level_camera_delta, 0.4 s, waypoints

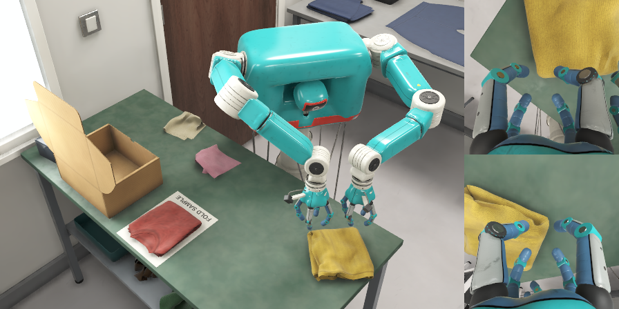R 212 1181 1086, 0 99 -11, 40 10 91, 50, tips 0 -32 123, 31 0 123, 0 32 123, -32 0 123. L 346 1179 1090, 0 99 -11, -69 -8 -72, 50, tips 0 31 123, 32 0 123, 0 -31 123, -32 0 123. Base. Camera 1257, -2 64 76, 100 3 0

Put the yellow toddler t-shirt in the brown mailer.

R490507498501451505501t500500500i500500500m500500500r500500500 L510508500500499500501t500500500i500500500m500500500r500500500 B500500500
